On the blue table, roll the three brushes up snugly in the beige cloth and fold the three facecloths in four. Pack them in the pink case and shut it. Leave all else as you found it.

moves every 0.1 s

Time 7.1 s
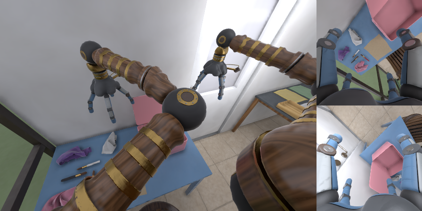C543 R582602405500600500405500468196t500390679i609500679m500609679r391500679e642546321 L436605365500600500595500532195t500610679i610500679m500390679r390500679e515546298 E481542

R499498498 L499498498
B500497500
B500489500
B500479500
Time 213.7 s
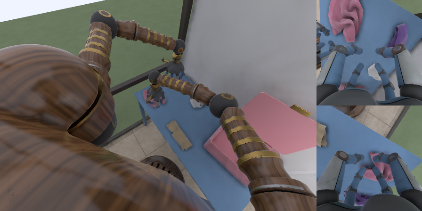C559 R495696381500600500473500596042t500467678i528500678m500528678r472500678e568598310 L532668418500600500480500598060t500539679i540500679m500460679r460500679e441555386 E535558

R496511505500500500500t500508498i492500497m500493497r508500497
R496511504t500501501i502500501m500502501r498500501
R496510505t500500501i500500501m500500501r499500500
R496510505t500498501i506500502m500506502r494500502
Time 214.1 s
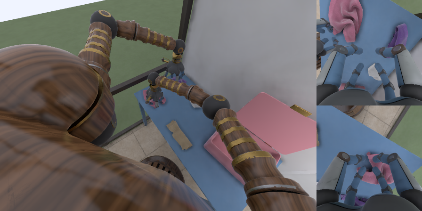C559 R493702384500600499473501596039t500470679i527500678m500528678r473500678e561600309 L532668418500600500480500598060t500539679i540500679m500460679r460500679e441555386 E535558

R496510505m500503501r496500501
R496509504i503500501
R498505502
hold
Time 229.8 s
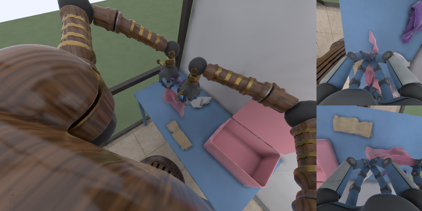C558 R544653356500600501507499600012t500487678i514503678m501518675r488503677e626582290 L518653390500600500512500599010t500515679i514499679m499486679r484501680e423538380 E535558

R498476496499502500500 L506474504500508500500
R499485497 L504483502500505500500
hold
R501498499
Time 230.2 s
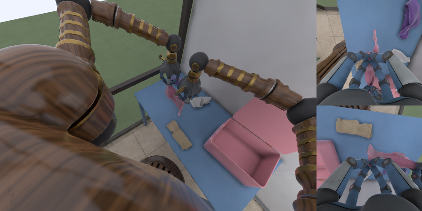C558 R544648355500600500509500600012t500487678i514503678m501518675r488503677e626579290 L519648391500600500518500598010t500515679i514499679m498486679r484501680e424535380 E535558

Re499498501
hold
hold
hold
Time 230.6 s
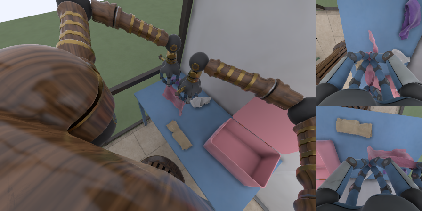C558 R544648355500600500509500600012t500487678i514503678m501518675r488503677e626578290 L519648391500600500518500598010t500515679i514499679m498486679r484501680e424535379 E535558

hold
hold
hold
hold
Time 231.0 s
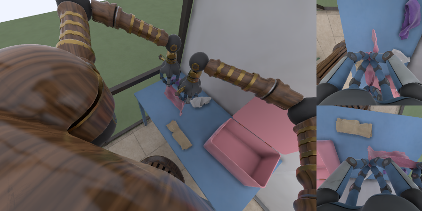C558 R544648355500600500509500600012t500487678i514503678m501518675r488503677e626578290 L519648391500600500518500598010t500515679i514499679m498486679r484501680e424535379 E535558

R500498498501500500500
hold
hold
hold
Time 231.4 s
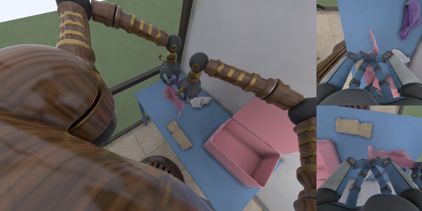C558 R544648355500600500509500600012t500487678i514503678m501518675r488503677e626578290 L519648391500600500518500598010t500515679i514499679m498486679r484501680e424535380 E535558

hold
hold
hold
hold
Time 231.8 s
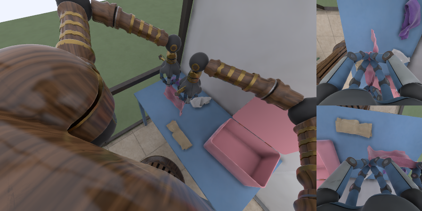C558 R544648355500600500509500600012t500487678i514503678m501518675r488503677e626578290 L519648391500600500518500598010t500515679i514499679m498486679r484501680e424535379 E535558

hold
hold
hold
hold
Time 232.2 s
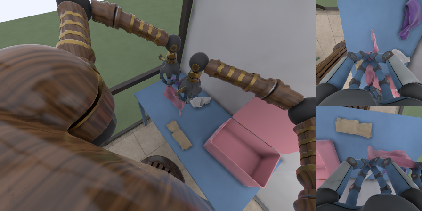C558 R544648355500600500509500600012t500487678i514503678m501518675r488503677e626578290 L519648391500600500518500598010t500515679i514499679m498486679r484501680e424535379 E535558

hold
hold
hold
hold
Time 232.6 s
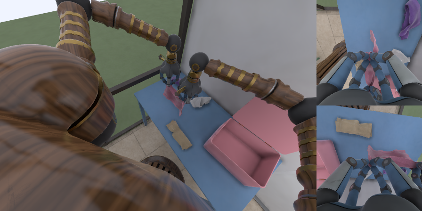C558 R544648355500600500509500600012t500487678i514503678m501518675r488503677e626578290 L519648391500600500518500598010t500515679i514499679m498486679r484501680e424535379 E535558

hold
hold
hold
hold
